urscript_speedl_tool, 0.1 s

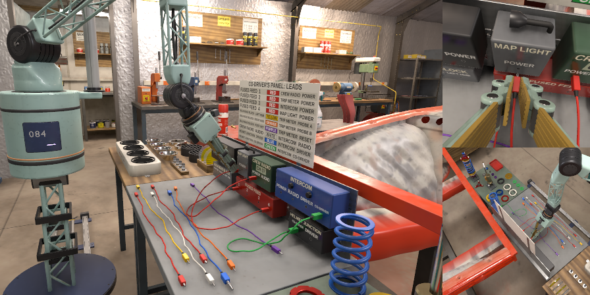R 43 336 1142, 55 79 26, 42 0 -91, 11. Camera 483, 0 23 97, 100 -1 0

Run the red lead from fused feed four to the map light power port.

speedl(in_tool([0.030, 0.009, 0.017, 0.00, 0.00, 0.00]), a=5)
rq_move(255)
